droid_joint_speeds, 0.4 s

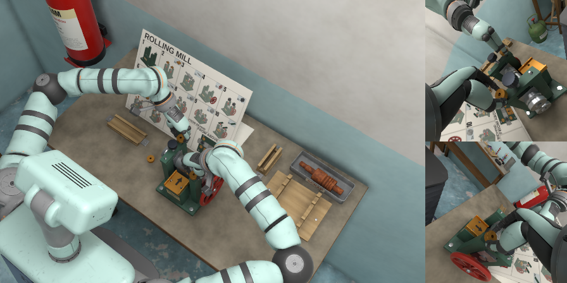R joints 90 62 -62 114 130 -72 0, 432 -57 193, -1 0 -100, 1 100 0, 10, tips 12 23 104, 13 54 105, 6 38 53. L joints 91 53 -62 95 134 -79 -9, 504 47 192, 0 0 -100, 0 100 0, 10, tips 13 -24 104, 12 -55 105, 5 -37 53. Torso joints 200. Base. Camera 16 -444 1335, 40 31 -86, 60 -80 -1

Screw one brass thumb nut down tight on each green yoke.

[-0.01, 0.03, -0.01, 0.07, -0.11, 0.07, 0.08, 1.00, -0.002, -0.031, 0.010, -0.003, 0.028, 0.011, 0.000, 0.000, 0.000, -0.02, -0.02, 0.01, -0.03, 0.00, -0.02, -0.06, 1.00, -0.004, 0.026, 0.009, -0.003, -0.027, 0.009, 0.000, 0.000, -0.003, 0.000, 0.000, 0.000, 0.000]
